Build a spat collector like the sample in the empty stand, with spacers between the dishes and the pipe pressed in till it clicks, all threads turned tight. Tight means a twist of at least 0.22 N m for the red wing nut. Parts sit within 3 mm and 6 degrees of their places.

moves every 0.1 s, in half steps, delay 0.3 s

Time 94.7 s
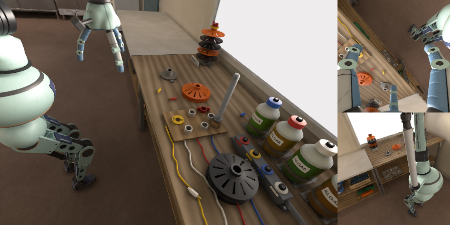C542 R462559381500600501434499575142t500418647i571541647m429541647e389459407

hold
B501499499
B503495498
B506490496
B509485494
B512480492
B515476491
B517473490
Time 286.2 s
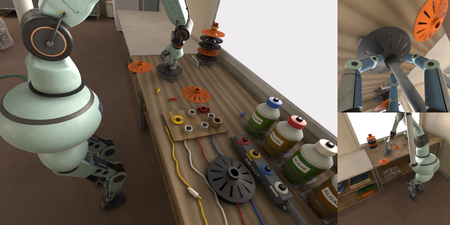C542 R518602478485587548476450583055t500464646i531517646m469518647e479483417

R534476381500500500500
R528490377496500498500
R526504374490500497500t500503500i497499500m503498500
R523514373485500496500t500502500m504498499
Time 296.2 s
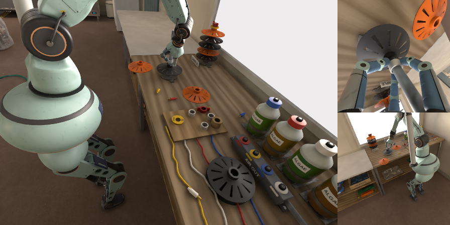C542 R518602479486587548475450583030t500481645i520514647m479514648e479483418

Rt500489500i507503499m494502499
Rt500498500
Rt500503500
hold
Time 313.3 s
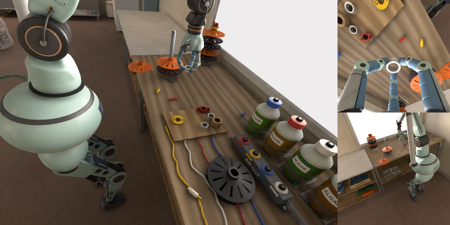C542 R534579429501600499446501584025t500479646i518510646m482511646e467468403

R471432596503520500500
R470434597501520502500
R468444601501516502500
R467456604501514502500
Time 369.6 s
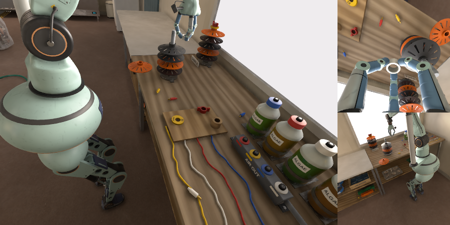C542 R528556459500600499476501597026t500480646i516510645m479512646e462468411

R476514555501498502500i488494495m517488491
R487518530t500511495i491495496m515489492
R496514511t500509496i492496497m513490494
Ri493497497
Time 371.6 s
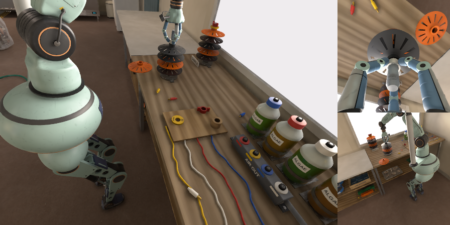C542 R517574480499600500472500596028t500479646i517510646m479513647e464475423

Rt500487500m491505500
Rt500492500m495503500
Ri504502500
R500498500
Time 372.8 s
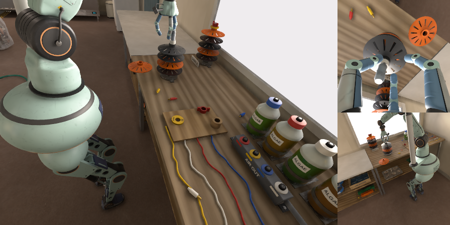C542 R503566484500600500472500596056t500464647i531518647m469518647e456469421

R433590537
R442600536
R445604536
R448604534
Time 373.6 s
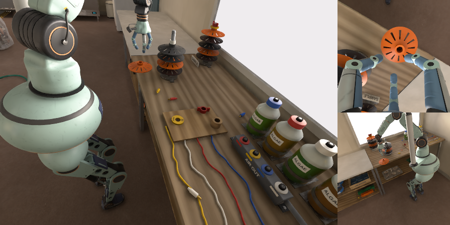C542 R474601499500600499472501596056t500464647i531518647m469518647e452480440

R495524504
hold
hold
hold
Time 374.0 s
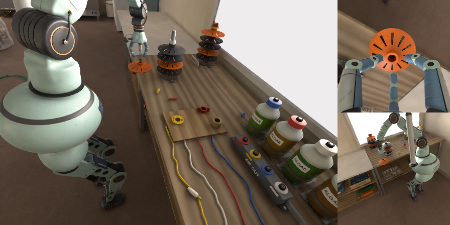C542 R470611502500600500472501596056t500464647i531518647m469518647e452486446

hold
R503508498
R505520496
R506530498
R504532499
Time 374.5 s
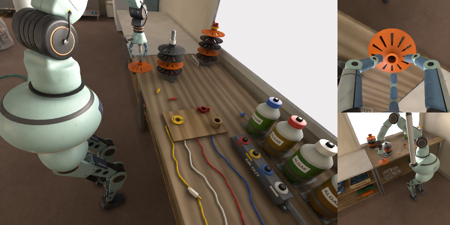C542 R470611502500600500472500596056t500464647i531518647m469518647e452486446

R502528499
R500522500
R499512498
R500504500
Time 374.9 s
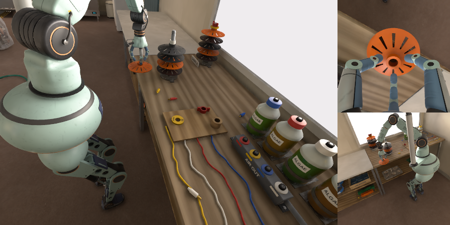C542 R471618501500600500472500596056t500464647i531518647m469518647e454490448

R500500500
Rt500506500i495497500m505497500
Rt500512500i489494500m511494500
Rt500512500i489494500m511494500
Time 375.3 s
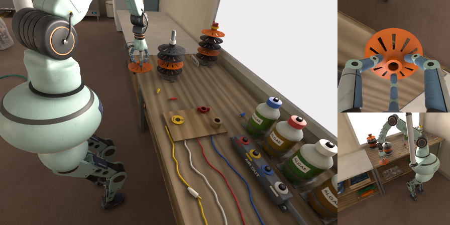C542 R471620501500600500472500596056t500464647i531518647m469518647e454491449

Rt500511500i490494500m511494500
Rt500504499i496497498m505497498
Rt500507497i490494495m510494495
Rt500512494i484491491m516490491
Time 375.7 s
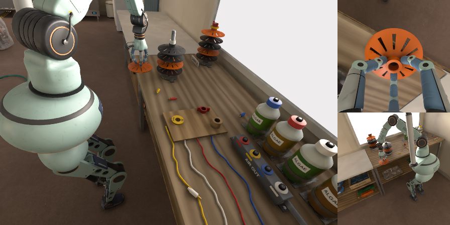C542 R471620501500600500472500596034t500475647i522513647m478513648e454491449

Rt500513494i484491492
hold
hold
R500482500
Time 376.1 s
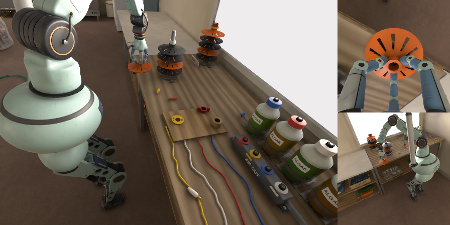C542 R471620501500600500472500596032t500476646i521512646m479513646e454491449

R500462500
R500436500
R502414499
R506394498
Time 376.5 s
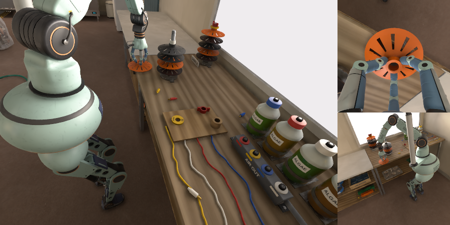C542 R471616501500600500472500596032t500476646i521512646m479513646e453488447

R509382498
R514380495
R520380493
R527382490
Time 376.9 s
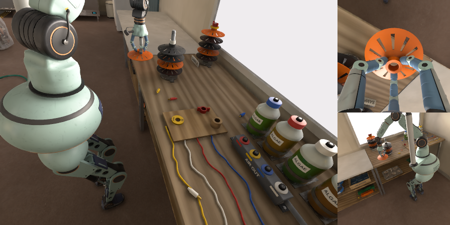C542 R472594501500600500472500596032t500476646i521512646m479513646e450477437

R537386485
R547392480
R561402475i484492493m514489493
R579422466
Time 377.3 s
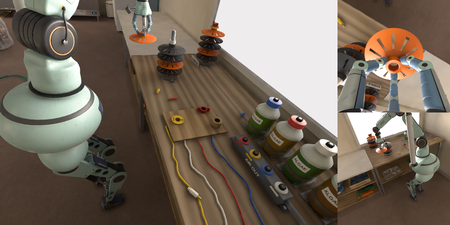C542 R478568498500600500472500596032t500476646i521512646m479513646e448469426

R595444460
R605472457
R610496456
R599512459
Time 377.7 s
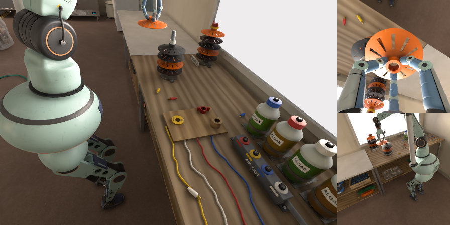C542 R494550491500600500472500596032t500476646i520512646m479512646e451467420

R581516465
R546524478
R517528493
R503520500
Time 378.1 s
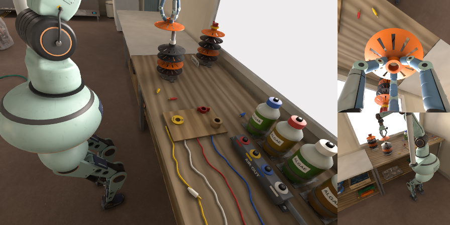C542 R516551482499600500472499596032t500476646i520512646m479512646e460470419

R500508500
hold
hold
R500508500
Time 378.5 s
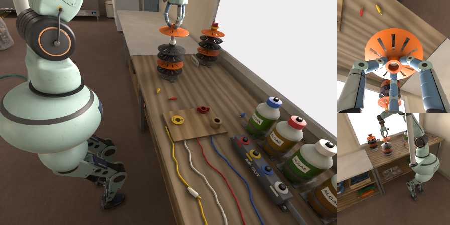C542 R518555481500600500472500596032t500476646i520512646m479512646e461471420

R500518500
R499522498
R499522498
R500532500
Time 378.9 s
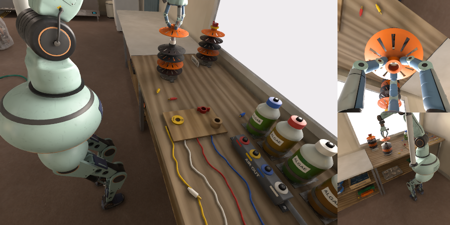C542 R518557481500600500472500596032t500476646i520512646m479512646e461471420

R500540500
R500538500
R500530500t500509496i489494495m511493495
R500518500t500503499i496498499m504498499
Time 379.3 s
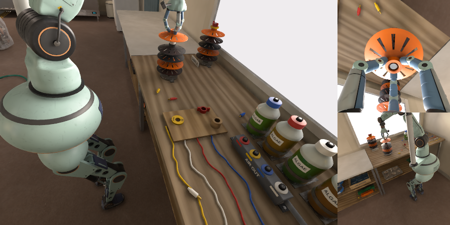C542 R518564481500600500472500596032t500476646i520512646m479512646e462473421

R500508500t500499500i501501500m499500500
Rt500497500i503502500m497501500
Rt500495500i504502500m496502500
Rt500489500i510505500m491506500
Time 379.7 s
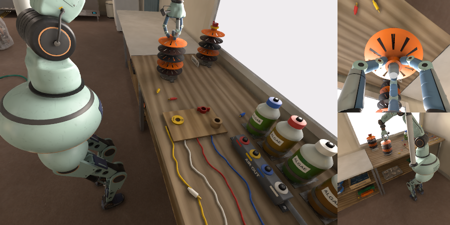C542 R518568481500600500472500596034t500475646i521513647m478513647e463474422

Rt500491500i508504500m492505500
Rt500495500m495503500
hold
Rt500495501i505503501m496503501
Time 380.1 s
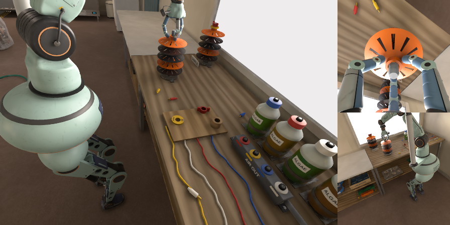C542 R518568481500600500472500596052t500465647i529517647m470517647e463474422

Rt500482504i516509504m484509504
Rt500466503i529517503m471517503
Rt500461499i534519499m466519499
Ri525515496m475515496
Rt500485496
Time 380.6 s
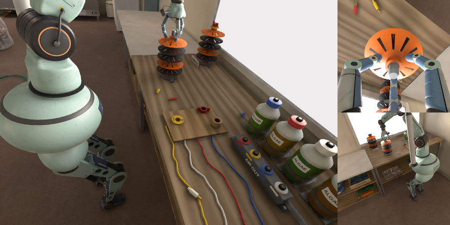C542 R518568481500600500472500596078t500452650i540523650m460523650e463474422

Ri505503498
Rt500498499m498501499
R500498500t500504500i498498499m502498499
R500488497t500514500i490494500m510494500
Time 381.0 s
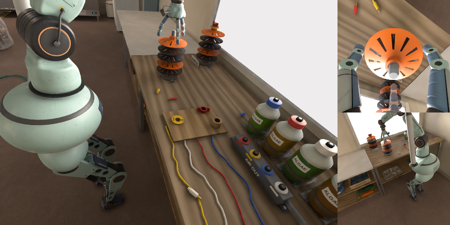C542 R518568481500600500472500596142t500418647i570540647m430541647e463474422

R503474490i490494500
R513466463t500510500i490494500m509495500
R520464433t500506500i490495500m509495500
R524470408t500505500i490495500m509495500
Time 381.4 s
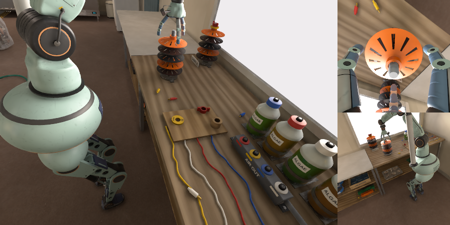C542 R518566480500600500472500596131t500427647i564537647m436537647e463473421

R528480393t500505500i490495500m509495500
R524504388t500506500i490494500m509495500
R518530387t500507500i490494500m509495500
R513550393t500508499i490494499m509495499
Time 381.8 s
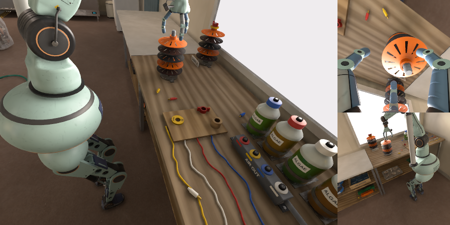C542 R522560464500600501472499596108t500436647i552530647m447531647e460467410

R508560397t500508500i490494495m510494498
R505564399t500509500i496497499m510494494
R505566399t500509500i496497495m504497498
R505568399t500510497m504498496
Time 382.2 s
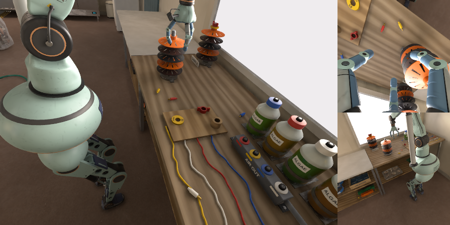C542 R526567440500600501472499596084t500444646i540523646m457525647e460464402

R506568401t500501500i497499499m503499499
R506566401497500500500t500505500i494497497m508496496
R505566399t500504497i499500500m499500500
R505568399t500506499i497498499m502498500
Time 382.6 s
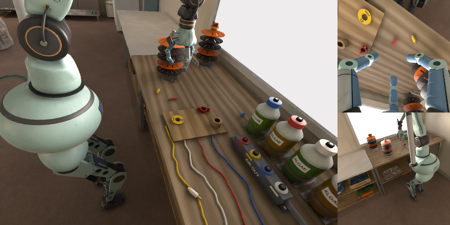C542 R527582418500600501472499596066t500456645i534519641m465520642e464465397

R506568404t500507498i495497498m505497499
R504566415t500500499i502501500m499501500
R505562429t500501499i499499499m501500499
R503550453t500503499i497498499m503498498
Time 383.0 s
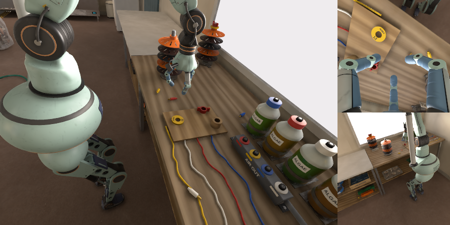C542 R528597396500600501472499596058t500460644i531518641m468518641e474470391

R501538474t500499498i503502501m497502500
R500520490t500498498
R499506498
hold
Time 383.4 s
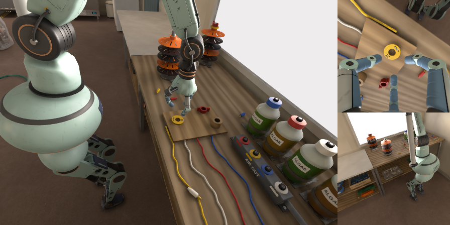C542 R529610382500600500472499596052t500464643i528516639m472516639e482475386

hold
R501514502
R498528501i501500500
R498538501
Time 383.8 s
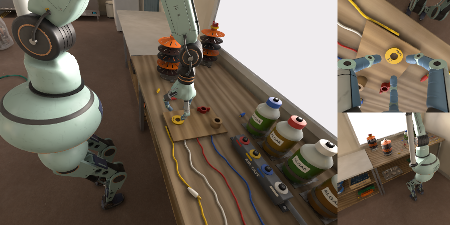C542 R528611382500600500472500596061t500461641i533519641m467519640e482476386

R498540501
R498536501
R498530501t500502498i495497493m504497494
R500520500t500505494i491495492
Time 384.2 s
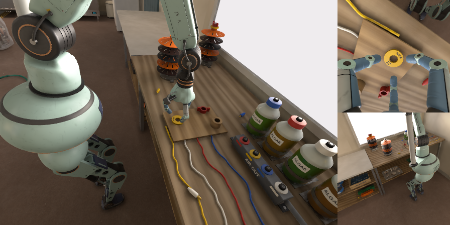C542 R528617382500600500472500596061t500461641i534519641m467519640e487480387

R500510500i496498494m504498494
R500506500t500503496i497498497m504498496
R500506500i498499499m504498498
Rt500501498
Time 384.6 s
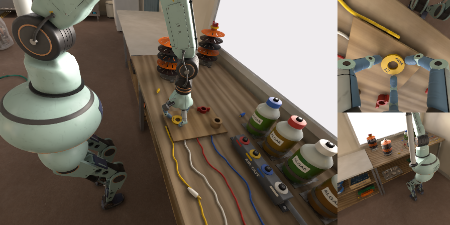C542 R528623382500600500472500596051t500465637i527516634m471517635e490483387

Rt500502498i499500500m500499500
Rt500501502i497498499m503498499
Rt500502503i494497498m505497498
Ri495497497
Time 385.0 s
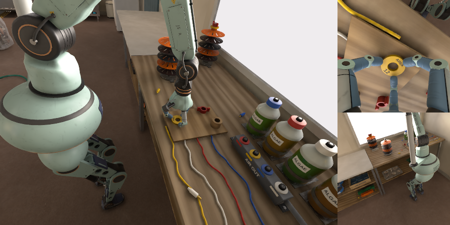C542 R528624382500600500472500596047t500466634i526515633m474515633e490484387

Rt500502501
Rt500502500
hold
R500500500
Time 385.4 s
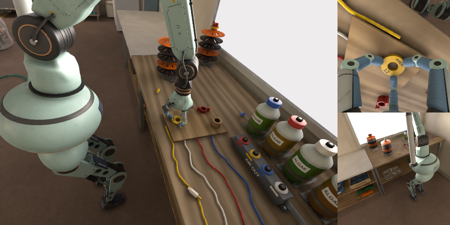C542 R528624382500600500472500596046t500467636i526515633m474515633e490484387

R500484500
R498462501
R500434513t500504499i496498499m504498498
R497412530t500505498i495498499m505498498
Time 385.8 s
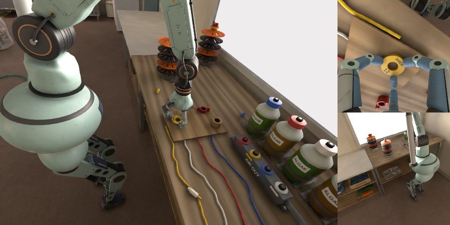C542 R528623382500600500472500596045t500467636i525514632m475514633e489483387

R494406559m505497498
R491410586i495497498
R489418600
R488422606
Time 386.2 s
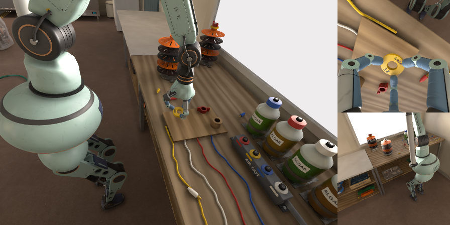C542 R528607387500600500472500596044t500467637i525514632m475515632e477472390

R488424606t500505497
R490426604
R490426607
R490426607
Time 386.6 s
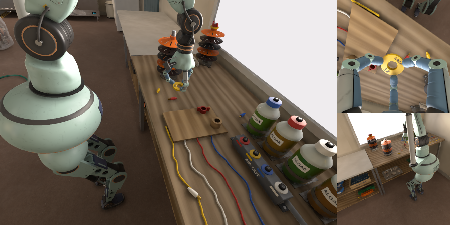C542 R525589409500600499472501596044t500467637i525514632m475515633e464465397

R490426607
R488428606
R488428608
R488434608
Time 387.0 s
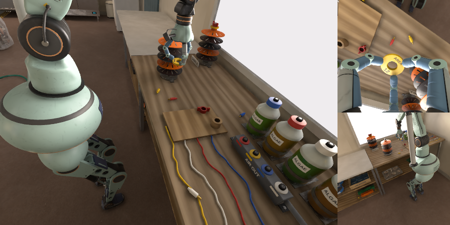C542 R523572432500600499472501596044t500467636i525514632m475515633e458463401

R487444617i496497499m504496498
R486458620
R489484613503500500500
R490508597
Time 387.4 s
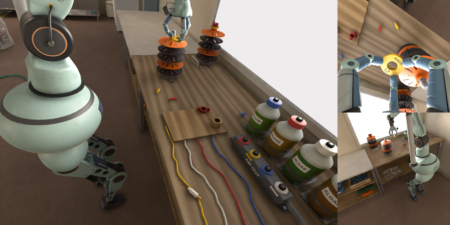C542 R520557456500600499472501596044t500467636i525514632m475515633e457465409

R494524562
R497530527
R499520506
R500506500
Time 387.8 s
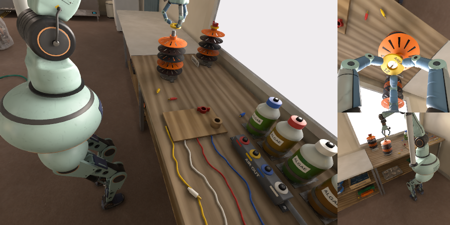C542 R518555479500600499472501596044t500467636i525514633m475514633e461471419

hold
hold
R501508504
R502518509
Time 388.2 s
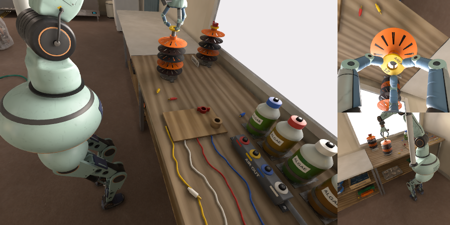C542 R518558481500600500472500596044t500467636i525514633m475514633e461472420

R500524507
R500526503m503497499
R500532503t500505499i497497498m503499498
R502532506t500505498i497498499m502500499
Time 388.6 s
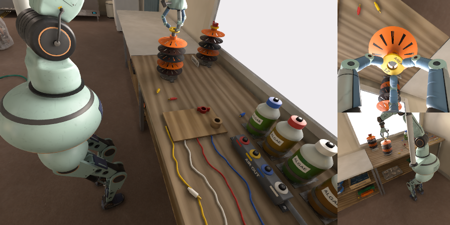C542 R518561482500600500472500596042t500466636i525514633m477512631e462473421

R502520503t500501500i499499500m500500499
R501510502t500499501i500501500m498501501
Rt500496504i502502499m495502501
R501508504t500494507i504503502m494503502
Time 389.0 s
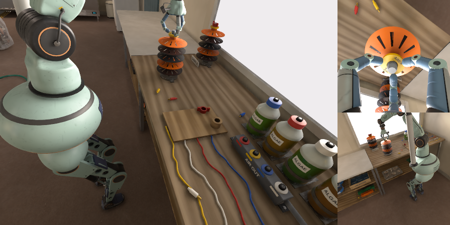C542 R518566482500600500472500596042t500466635i526514634m480511630e463474422

Rt500492508i509506509m489506510
R500502500t500495504i508506509m488508511
Rt500500501i504503505m493505507
Rt500504497
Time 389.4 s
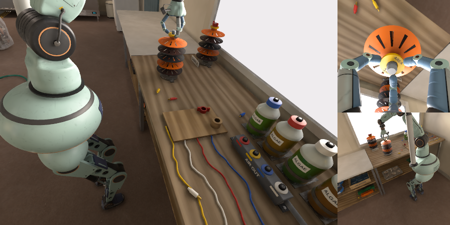C542 R518567482500600500472500596054t500459642i531517636m473514634e464474423

Ri498499499
hold
hold
hold
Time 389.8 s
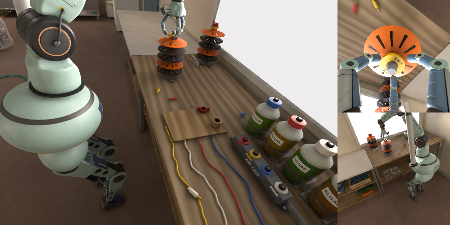C542 R518567482500600500472500596062t500461642i535520641m466519641e463474423

Rt500498501i502501501m498501501
Rt500488506i510506506m490506506
Rt500472508i523513508m477513508
Rt500465505i531518505m469519505
Rt500471500i527515500m473516500
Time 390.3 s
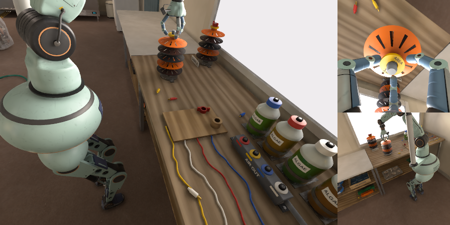C542 R518567482500600500472500596064t500460641i535520641m465520641e463474423

hold
Rt500493498
hold
hold
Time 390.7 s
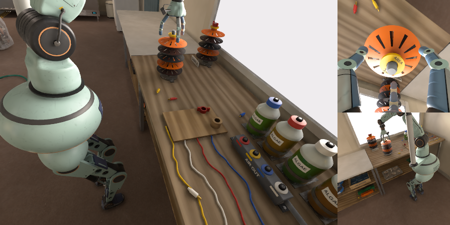C542 R518567482500600500472500596140t500422648i567539648m432539648e463474423

hold
R501484492t500513501i490495500m510494500
R506468481
R514462455t500511500i491495500m509495500
